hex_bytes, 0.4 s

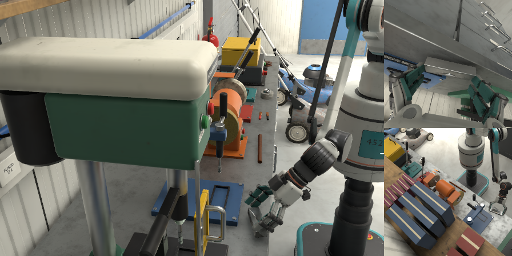R 164 730 874, -67 75 -4, 6 0 -100, 109. Camera 766, -1 44 90, 100 3 0

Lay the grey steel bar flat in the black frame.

5895D86DB91C80D9342BE
